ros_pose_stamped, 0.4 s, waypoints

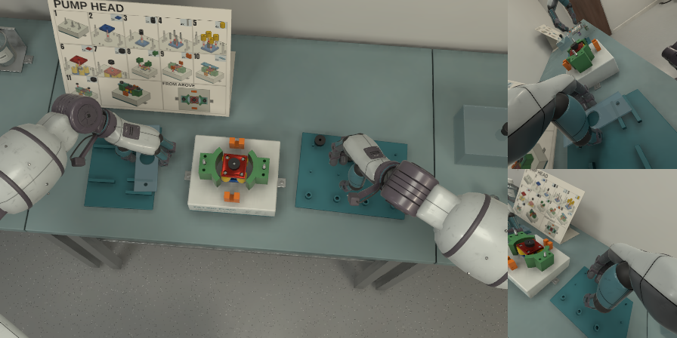R 688 -153 157, -5 22 -97, 97 25 0, 36, tips 22 30 153, 33 86 154, 9 86 154. L 728 315 28, 0 0 -100, -8 100 0, 54, tips 22 -20 153, 34 -94 155, 9 -94 154. Base. Camera 250 21 1437, 32 2 -95, 8 -100 1
right_pose: {position: {x: 0.6879, y: -0.1526, z: 0.1567}, orientation: {x: -0.607, y: -0.787, z: -0.069, w: 0.088}}
right_gripper: {position: 0.0358}
right_thumb: {thumb_x: 0.0215, thumb_y: 0.0296, thumb_z: 0.1527}
right_index: {index_x: 0.0333, index_y: 0.0856, index_z: 0.1543}
right_middle: {middle_x: 0.0092, middle_y: 0.0860, middle_z: 0.1544}
left_pose: {position: {x: 0.7278, y: 0.3151, z: 0.0280}, orientation: {x: -0.042, y: 0.999, z: -0.001, w: 0.000}}
left_gripper: {position: 0.0540}
left_thumb: {thumb_x: 0.0216, thumb_y: -0.0198, thumb_z: 0.1533}
left_index: {index_x: 0.0338, index_y: -0.0943, index_z: 0.1549}
left_middle: {middle_x: 0.0088, middle_y: -0.0941, middle_z: 0.1545}
base: {forward: 0.0000, left: 0.0000, turn_left: 0.000}

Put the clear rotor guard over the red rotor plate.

right_pose: {position: {x: 0.6873, y: -0.1517, z: 0.1575}, orientation: {x: -0.607, y: -0.787, z: -0.069, w: 0.088}}
right_gripper: {position: 0.0355}
right_thumb: {thumb_x: 0.0217, thumb_y: 0.0294, thumb_z: 0.1528}
right_index: {index_x: 0.0333, index_y: 0.0857, index_z: 0.1543}
right_middle: {middle_x: 0.0092, middle_y: 0.0861, middle_z: 0.1543}
left_pose: {position: {x: 0.7278, y: 0.3151, z: 0.0320}, orientation: {x: -0.047, y: 0.999, z: -0.001, w: 0.000}}
left_gripper: {position: 0.0355}
left_thumb: {thumb_x: 0.0236, thumb_y: -0.0463, thumb_z: 0.1484}
left_index: {index_x: 0.0325, index_y: -0.0798, index_z: 0.1527}
left_middle: {middle_x: 0.0089, middle_y: -0.0809, middle_z: 0.1514}
base: {forward: 0.0002, left: -0.0001, turn_left: -0.001}
